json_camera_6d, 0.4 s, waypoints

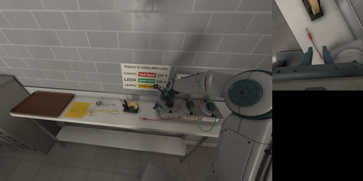R 141 112 727, -31 59 75, 50 -57 65, 27. Camera 1538, 0 -75 -66
{"arm": {"position": [0.141, 0.112, 0.727], "rotation": [-0.809, -0.576, 0.119, 0.500, -0.567, 0.655], "gripper": 0.027}}

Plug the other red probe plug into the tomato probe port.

{"arm": {"position": [0.069, 0.197, 0.793], "rotation": [-0.926, -0.363, -0.101, 0.171, -0.644, 0.746], "gripper": 0.027}}
